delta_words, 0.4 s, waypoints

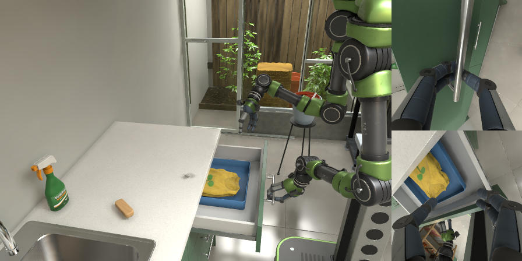R 210 779 1350, -20 95 -23, 63 30 72, 75, tips 0 -46 145, 12 45 146, -12 45 147. L 281 965 1065, -78 59 18, 58 80 -14, 0, tips 0 2 143, 12 0 144, -12 0 143. Base. Camera 994, -2 50 87, 100 5 0

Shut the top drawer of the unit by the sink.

R right 0 open 1t500500500i500500500m500500500 L left 46 up 3 away 12 tipaway 1 tipleft 5t500483489i500510494m500508495 B500500500
